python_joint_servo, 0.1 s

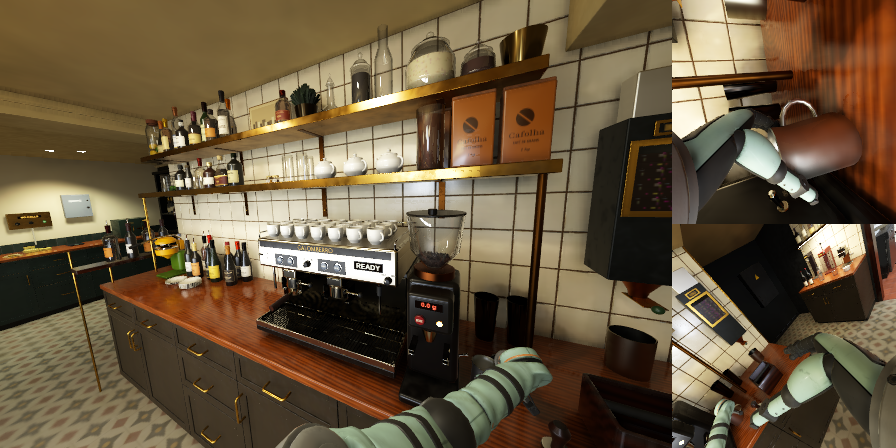R joints 61 44 -1 144 -161 120 -88, 371 -89 471, 27 93 -24, 93 -32 -19, 81, tips 13 -10 103, 18 89 104, 3 90 105. L joints 53 30 3 38 -4 -70 23, 624 554 83, -22 66 -72, -95 -31 0, 81, tips 13 10 103, 18 -89 104, 3 -90 105. Torso joints 327. Camera 47 89 637, 26 95 -15, 96 -27 -5
right.servo_j([1.059, 0.760, -0.024, 2.515, -2.802, 2.094, -1.531])
right.gripper.move(0.081)
right.move_thumb(0.013, -0.010, 0.103)
right.move_index(0.018, 0.089, 0.104)
right.move_middle(0.003, 0.090, 0.105)
left.servo_j([0.920, 0.528, 0.056, 0.668, -0.072, -1.227, 0.400])
left.gripper.move(0.081)
left.move_thumb(0.013, 0.010, 0.103)
left.move_index(0.018, -0.089, 0.104)
left.move_middle(0.003, -0.090, 0.105)
torso.move(0.327)

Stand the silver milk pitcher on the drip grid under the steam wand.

left.servo_j([0.917, 0.527, 0.059, 0.678, -0.070, -1.235, 0.398])
left.move_middle(0.003, -0.089, 0.105)
